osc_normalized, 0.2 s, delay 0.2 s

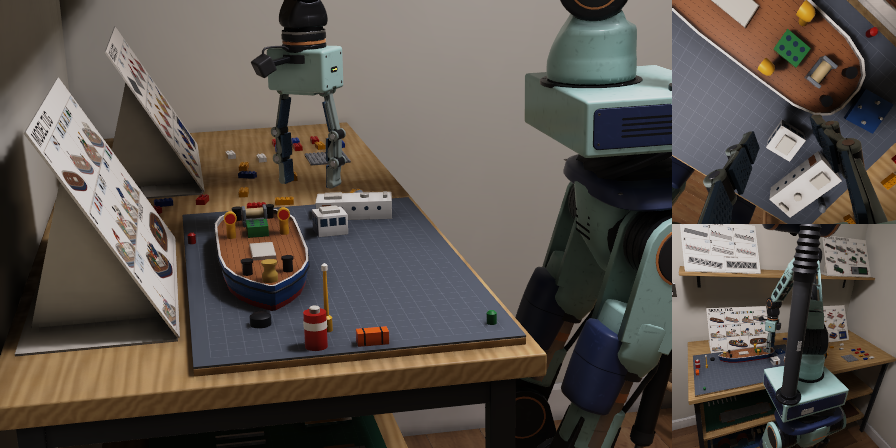R 460 -5 936, 1 1 -100, 79 -61 0, 68. Base. Camera 646 1596 1321, -13 -95 -28, -99 15 -4

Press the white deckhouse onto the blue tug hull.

[-0.118, -0.153, -0.032, 0.006, -0.003, -0.405, 0.02, 0.000, 0.000, 0.000]
